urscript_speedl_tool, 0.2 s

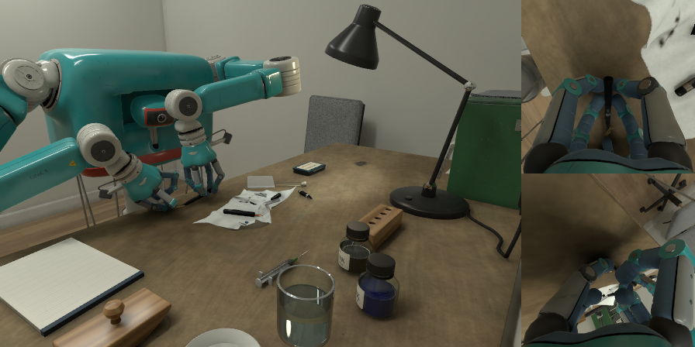R -213 304 709, 43 78 46, 53 -63 57, 6, tips 0 0 123, 19 0 91, 0 20 91, -19 0 91. L -131 289 766, 19 98 9, 97 -17 -17, 15, tips 0 14 122, 14 0 122, 0 -14 122, -14 0 122. Camera 315, 0 31 95, 100 1 0

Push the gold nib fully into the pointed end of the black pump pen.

speedl(in_tool([0.000, 0.000, 0.000, 0.00, 0.00, 0.00]), a=5) # right
rq_move(242) # right
set_thumb([0.000, 0.000, 0.000]) # right
set_index([0.000, 0.000, 0.000]) # right
set_middle([0.000, 0.000, 0.000]) # right
set_ring([0.000, 0.000, 0.000]) # right
speedl(in_tool([0.004, 0.007, -0.001, 0.00, 0.00, 0.00]), a=5) # left
rq_move(255) # left
set_thumb([0.000, 0.000, 0.000]) # left
set_index([0.000, 0.000, 0.000]) # left
set_middle([0.000, 0.000, 0.000]) # left
set_ring([0.000, 0.000, 0.000]) # left
